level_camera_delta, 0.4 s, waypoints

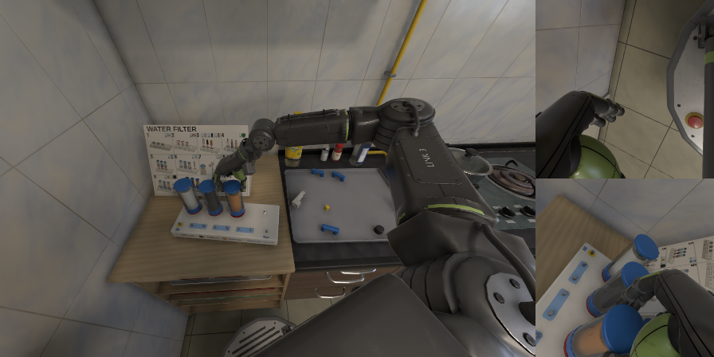R -116 436 393, 0 100 1, -99 0 12, 49, tips 15 15 124, 25 78 125, 7 79 125, -10 43 56, -22 42 51. L -235 952 -184, 54 61 -59, 69 -71 -10, 96, tips 15 12 123, 21 -106 124, 4 -106 125, -13 -107 122, -28 -104 102. Base. Head -25 45. Camera 1439, 0 71 71, 100 0 0

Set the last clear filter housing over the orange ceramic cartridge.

R501502502501566500485t501514498i499494499m500491498r500500500l500500500 L500500500500500500500 B500500500 E501500
